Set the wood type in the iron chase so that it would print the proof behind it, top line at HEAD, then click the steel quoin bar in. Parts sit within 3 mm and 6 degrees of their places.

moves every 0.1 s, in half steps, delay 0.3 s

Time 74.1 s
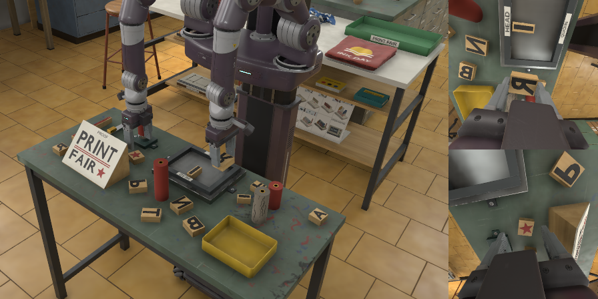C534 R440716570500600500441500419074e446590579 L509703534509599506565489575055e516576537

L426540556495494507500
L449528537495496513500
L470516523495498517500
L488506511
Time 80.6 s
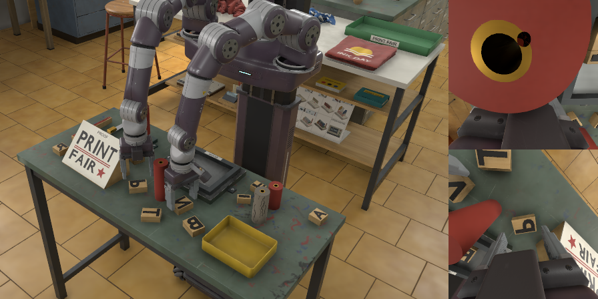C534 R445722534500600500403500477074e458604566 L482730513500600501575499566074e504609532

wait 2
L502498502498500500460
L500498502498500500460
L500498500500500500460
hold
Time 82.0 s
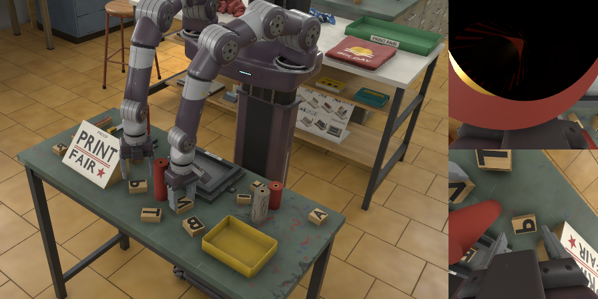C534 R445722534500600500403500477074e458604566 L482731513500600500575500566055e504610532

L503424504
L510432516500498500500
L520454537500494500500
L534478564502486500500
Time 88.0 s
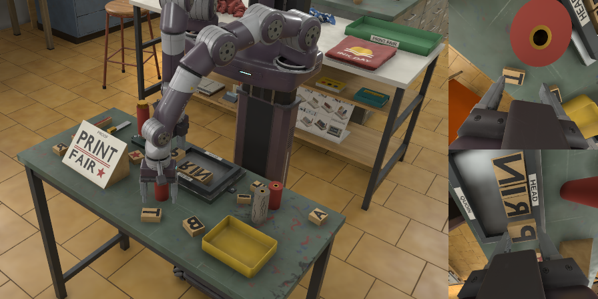C534 R471717558500600500441500419055e473590570 L464720502501600501600499501074e502611532

hold
hold
hold
hold
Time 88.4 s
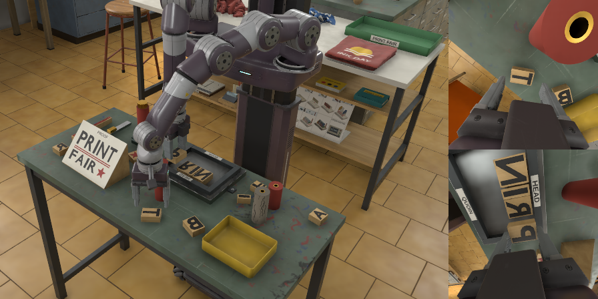C534 R472717559500600500441500419055e474591570 L461722501500600501600500500074e501617532

hold
R500498502
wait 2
R499508504 L498514502
R497518505 L498528502498500500500
R498526502 L498534502
R500528502 L498534502
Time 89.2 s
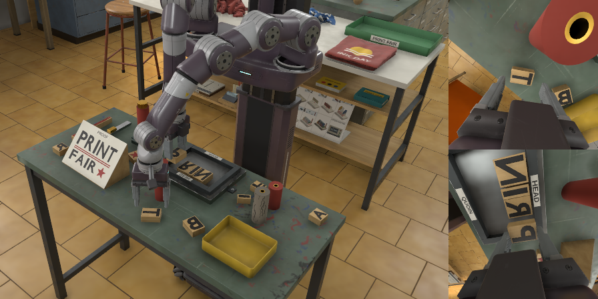C534 R472717559500600500441500419055e474591570 L460722501500600501600500500074e501617532

R500526502 L502524502
R502520502 L502510502
R502512502498500500500 L502504502
Re503510522
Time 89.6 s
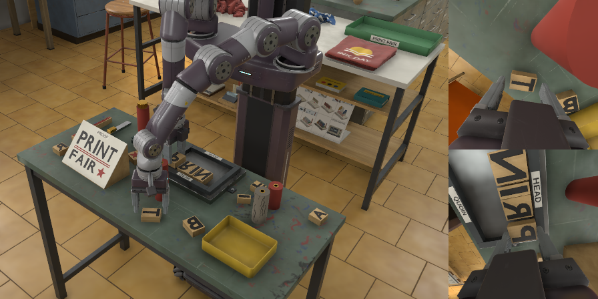C534 R471722559500600501441500419055e473596569 L460729501500600500600500500074e501625533

R500500502
Re503506522
Re503506522
Re503506522
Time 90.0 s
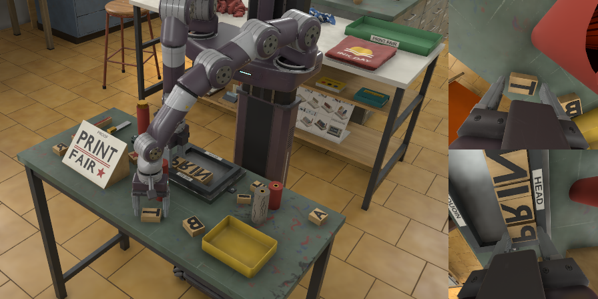C534 R471726559500600500441500419055e473599569 L460731501500600500600500500074e501627533

Re503506522
Re503506522
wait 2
R500500502500500500510 L500498502500500500460
R500500502500500500508 L500498502500500500460
L500498502500500500460
L502498502500500500490
R501496504 L502496502500500500490
R503482504 L502482502500500500490
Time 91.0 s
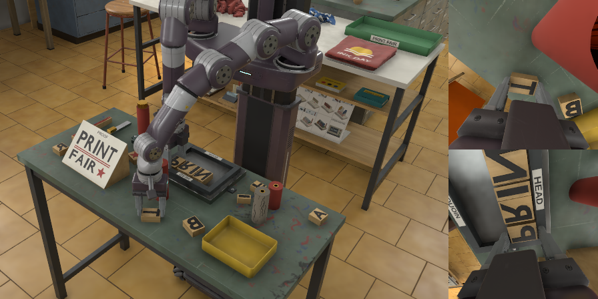C534 R471726559500600500441500419063e473599568 L460731501500600500600500500055e501627533

R500466502 L502464502500498500500
R489444504 L507438503500488500500
R474432512500504500500 L513422503500476500500
R447446521500518500500 L522432506500454500500
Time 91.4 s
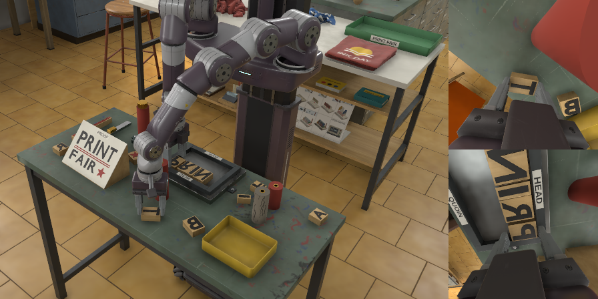C534 R471723559500600500441500419063e473598569 L460729501500600500600500500055e501626533

R423468531500532500500 L531456510502432500500
R398486540502548500500 L540480514502416500500
R382496549502562500500e396498542 L548492514502406500500e508482498
R380498560500570500500e397502556 L548498516502404500500
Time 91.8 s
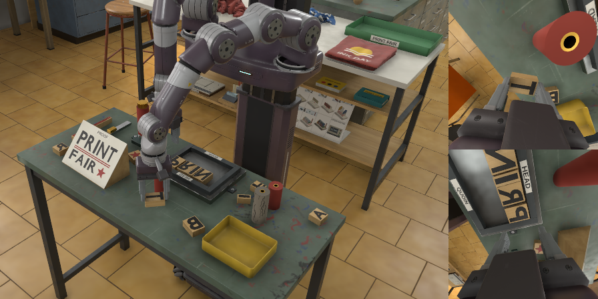C534 R463711562500600499434499425063e468586572 L464715502499600499596501526055e502609532

R383498563500572500500 L547498519500406500500
R384498571500572500500 L550498522500404500500
R389500576500570502500 L546498523502406500500
R391506582500572502500 L544498525502404500500
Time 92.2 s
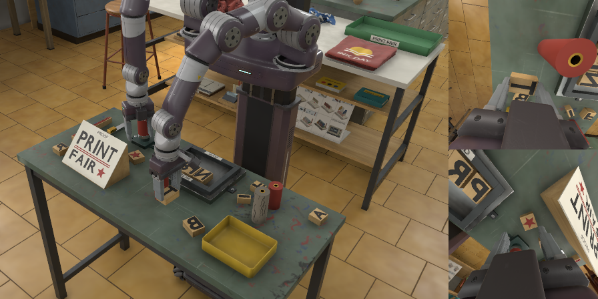C534 R438710574500600500407500463063e447584581 L473714505500600500556501583055e505601532

R395514585500570502500 L542498526502406498500
R398524591502568502500 L543498528505404493500
R403534594502562502500 L541500530508404488500
R418536587502548502500 L539500531507404486500
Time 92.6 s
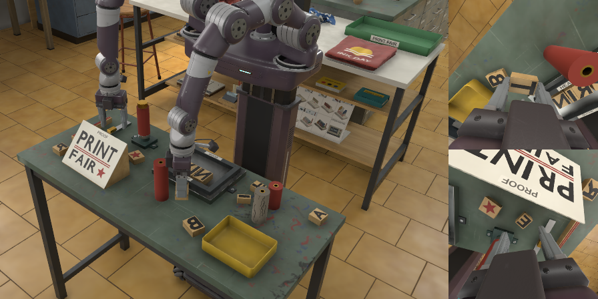C534 R413711590501600499401501516063e430586598 L483714510500600500487500599055e508596532

R436534573503532504500 L537498531502404489500
R458524552501516504500 L536498535498406490500
R474514534 L536498537494404493500
R489506517 L534500538493406495500
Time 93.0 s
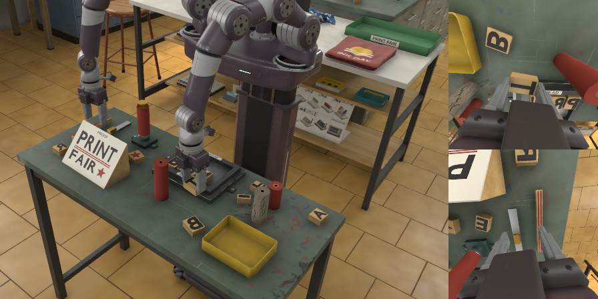C534 R394719609501600499415501553063e417595615 L491714516507600506424502565055e510594533

L531500541493406495500
L529498541494406493500
L527500543494404493500
L523508540491412498500
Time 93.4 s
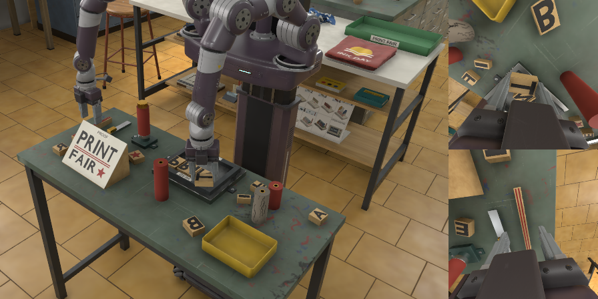C534 R388722615500600499418500557063e414600621 L499714525508599506400508497055e511591535

L519514533490424502500
L515514523489446508500
L509510512490468512500
L506506507494484509500
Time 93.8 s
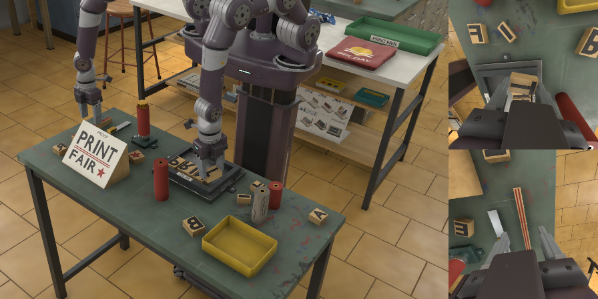C534 R388722615500600500418500557063e414600621 L504715533507600505425509434055e511589538

hold
L502498500
hold
hold
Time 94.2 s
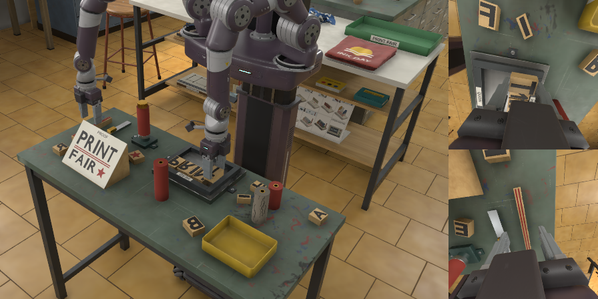C534 R388722615500600500418500557063e414600621 L505717536500600500441500419055e511591541

hold
hold
hold
R504496499 L504498501
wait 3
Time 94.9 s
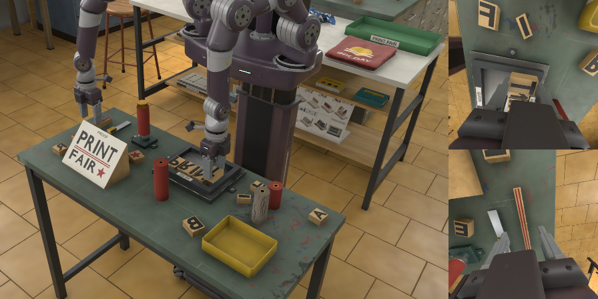C534 R388722615500600500418500557063e414600621 L505717536500600500441500419055e511591541

R501512504500500500469 L502508500
R501526506 L502518500
R501532504 L502518500
R502530502 L500512502e489512494
R504522501 L493506508e484506503
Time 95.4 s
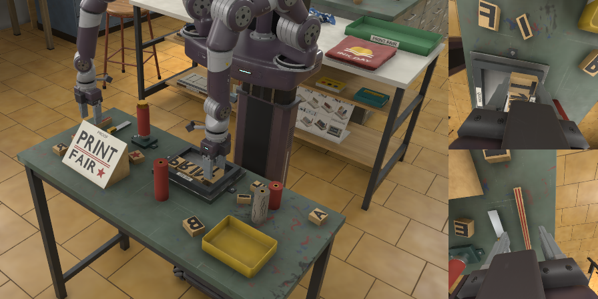C534 R389723615500600500418500557063e414601621 L505718536500600500441500419055e511591540

R502510502 L488502513e486502511
R502502502 L488498513e488500513
L491498508e489500508
L496502503e492504502
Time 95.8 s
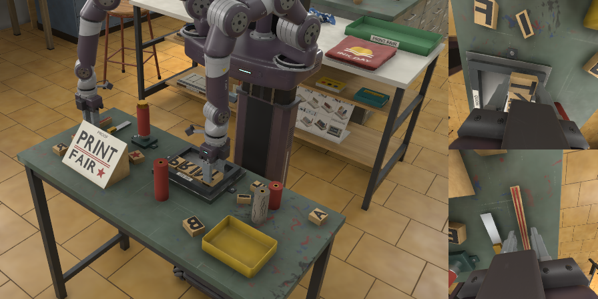C534 R388730616500600500418500557032e413607621 L504721537500600500441500419055e509594540

L500506502e496508499
L502514502e493516495
L504520501
L504518499
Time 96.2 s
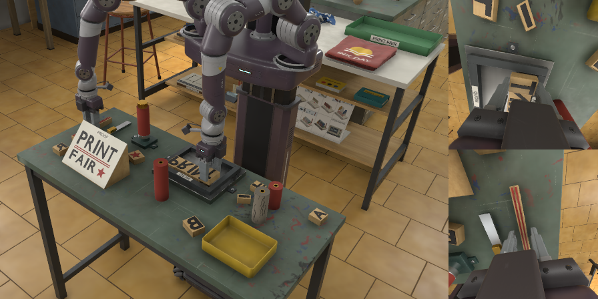C534 R388730616500600500418500557032e413608621 L502721538501600501441501419055e508595542

L504512499
hold
hold
hold
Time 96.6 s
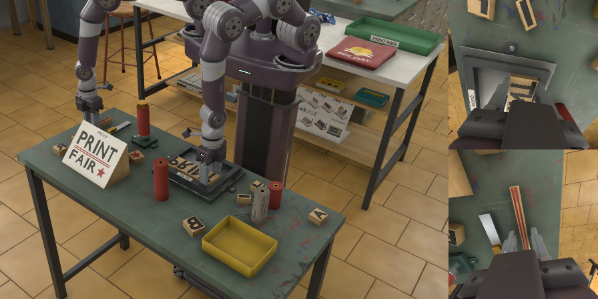C534 R388730616500600500418500557032e413608621 L502725538500600501441501420055e507598541

hold
R502498500500502500468 L502500500500500500510
L502500500500500500508
R502498500500500500500
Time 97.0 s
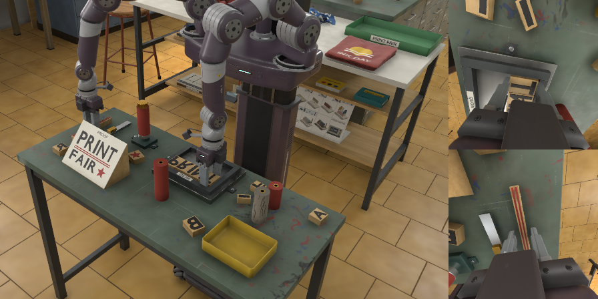C534 R388730616500600500418500557032e413608621 L502726538500600500441500419055e507599540

hold
R502490502 L502490502
R502476502 L502476502
R502454502 L504466499497506505500
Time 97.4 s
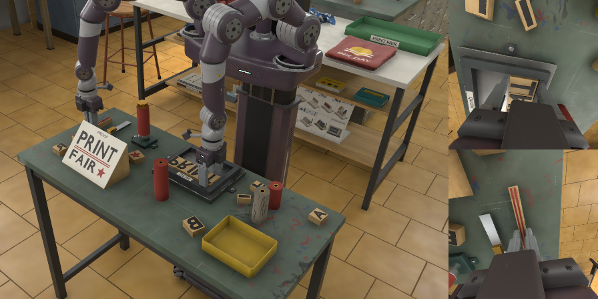C534 R388730616500600500418500558013e413608621 L502726538500600501441501419063e507599540

R504430499 L506466499492518510500
R511412496 L512474498490538510500
R522402489500502500500 L515488495489560506500
R541400479502508500500 L518496490490578502500
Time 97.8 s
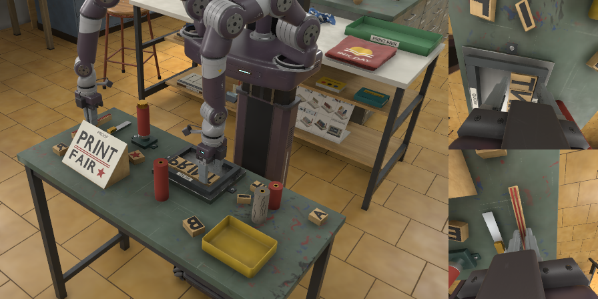C534 R388725616500600500418500558013e414603621 L502722538499600500439499421063e508595541

R561398469502516498500 L522498489489590496500
R582398460500526498500 L524500487491594494500
R598398453500534498500 L526500488491594494500
R608408449500538498500 L526498488490594492500
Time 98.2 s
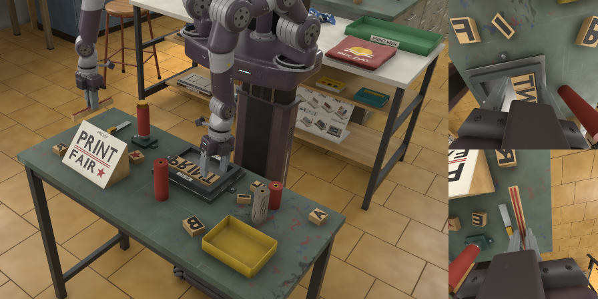C534 R393705613499600500420499560013e420583620 L505718537492600494412490453063e511592541

R613422446500542498500 L524498489490594492500
R615442443501544496500 L524500489492596491500
R617466443505544495500 L526500488492596491500
R617492443507544494500 L524498489490594492500
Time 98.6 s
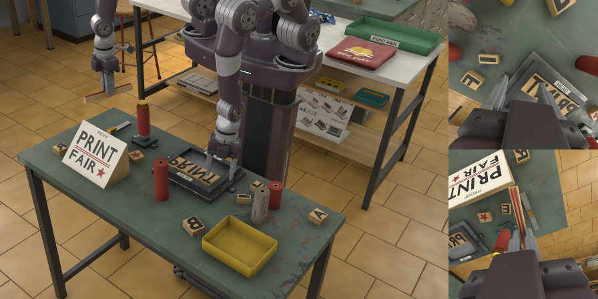C534 R413684603499600500436499577013e438562614 L510718534492599493403494524063e515592538

R617516443509544494500 L524498487490594492500
R615538443509544494500 L524498489492594491500
R613558444508544498500 L524498489492594491500
R615572445505544503500 L524500489492594491500
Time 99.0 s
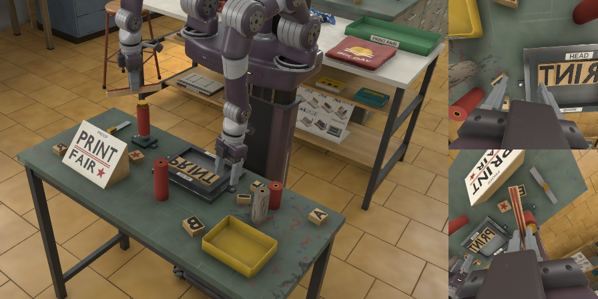C534 R438676591501600504465496594013e456554606 L515718531493599493444502583063e518592534

R617584445502544508500 L524500489490594490500
R615590445500542508500 L524498489490596490500
R612590448497538507500 L524498489492596489500
R600582452495530505500 L524498489494594489500
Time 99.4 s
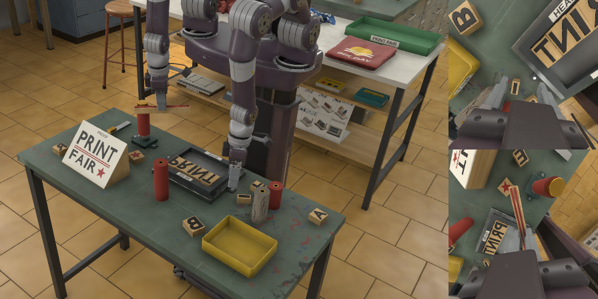C534 R463688578503599511498489599013e467563587 L520718528493599493513508599063e523592531

R584572460493522504500 L522500489494594491500
R565558470488514501500 L521504492494592491500
R543538481483506497500 L517510494498586488500
R523518491485500497500 L511514496504568489500
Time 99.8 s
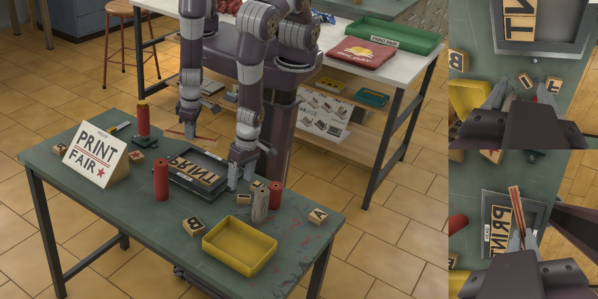C534 R486707566499599510526490596013e487581571 L526718526494599492576510564063e527592528

R507508496 L508512498510546490500
L504508499511526492500
hold
R500498502 L500498502
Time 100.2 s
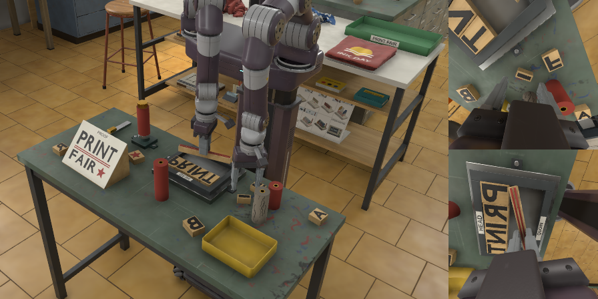C534 R497716561500600501532499595013e496590569 L530721524496600495600504507063e530594525

L501498504500500500500
hold
hold
hold
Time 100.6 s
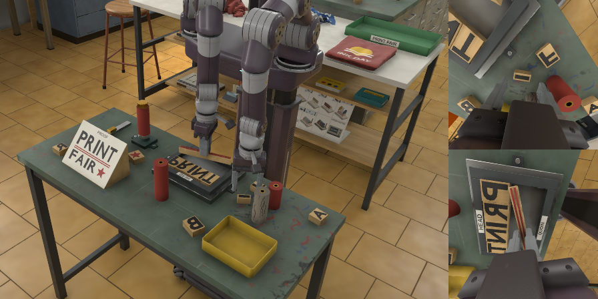C534 R497717561500600500531500595013e496590570 L530722523500600500600500495063e530595523

hold
hold
R499500504 L497498505
R497500505
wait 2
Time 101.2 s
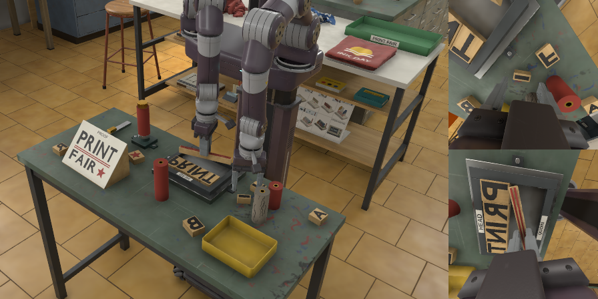C534 R497717561500600500531500595013e496590570 L530722523500600500600500495063e530595523

hold
R500506502 L500498502500500500492
R500514500
R500522500
